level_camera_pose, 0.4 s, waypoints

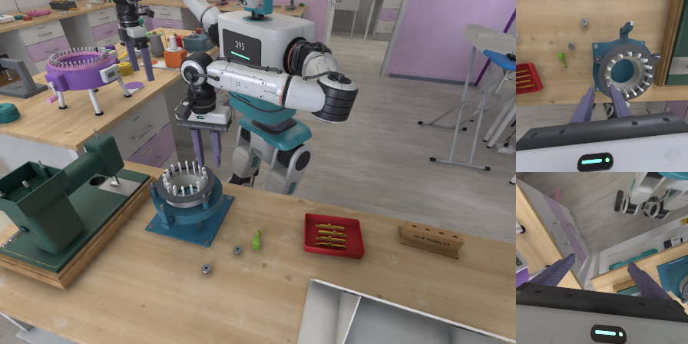R -447 383 1062, 0 100 0, 66 0 -75, 128. L -130 465 603, 0 100 1, -98 -1 17, 37. Base. Camera 685, 1 64 77, 100 -2 0
R388596516500600500566500425128 L467616401500600501402499517037 B500500500

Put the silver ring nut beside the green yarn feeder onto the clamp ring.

L479623380500600500421500439037
